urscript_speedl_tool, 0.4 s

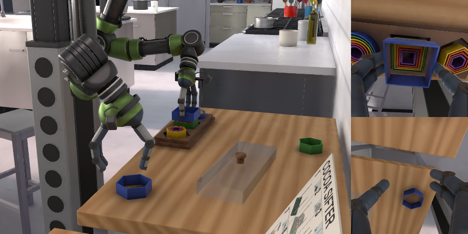R -111 369 868, 0 100 1, -100 0 3, 68, tips 0 -43 145, 12 42 147, -12 42 147. L 40 431 1491, 0 100 0, -33 0 -95, 76, tips 0 47 145, 12 -46 147, -12 -46 147. Base. Camera 1336, 0 29 96, 100 0 0

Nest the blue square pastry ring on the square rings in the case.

speedl(in_tool([0.000, 0.000, 0.000, 0.00, 0.00, 0.00]), a=5) # right
rq_move(116) # right
set_thumb([0.000, 0.000, 0.000]) # right
set_index([0.000, 0.000, 0.000]) # right
set_middle([0.000, 0.000, 0.000]) # right
speedl(in_tool([0.000, -0.005, 0.029, 0.00, 0.00, 0.00]), a=5) # left
rq_move(133) # left
set_thumb([0.000, 0.000, 0.000]) # left
set_index([0.000, 0.000, 0.000]) # left
set_middle([0.000, 0.000, 0.000]) # left
set_base([0.000, 0.000, 0.000])
